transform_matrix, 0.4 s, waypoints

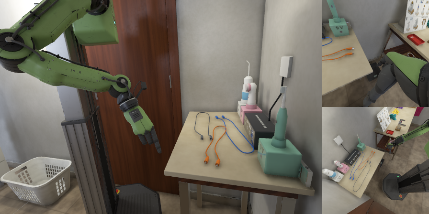R 239 -344 102, 22 33 -92, 32 -91 -25, 72, tips 15 -12 123, 15 106 124, 6 44 74, -10 40 67. Base. Camera 234 -873 373, 9 96 -27, 99 -12 -9
matrix: 0.922 0.317 0.221 0.239 0.235 -0.915 0.329 -0.344 0.306 -0.251 -0.918 0.102; gripper: 0.072; thumb: 0.015 -0.012 0.123; index: 0.015 0.106 0.124; middle: 0.006 0.044 0.074; ring: -0.010 0.040 0.067
base: 0.000 0.000 0.000

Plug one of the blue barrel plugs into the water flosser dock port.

matrix: 0.923 0.316 0.219 0.239 0.235 -0.914 0.330 -0.344 0.305 -0.253 -0.918 0.103; middle: 0.006 0.043 0.075; ring: -0.010 0.039 0.067
base: 0.033 0.004 0.245
